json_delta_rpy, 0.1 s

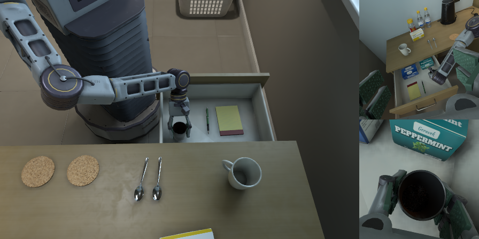R 602 -68 43, 46 -41 -78, -66 -75 1, 56. L 426 197 631, 54 -66 -52, -78 -63 -2, 112. Camera 854 -367 908, -30 35 -89, 73 69 3

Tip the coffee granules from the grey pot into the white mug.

{"right": {"position": {"x": -2.0, "y": 1.9, "z": 12.0}, "grip": 0.46}}
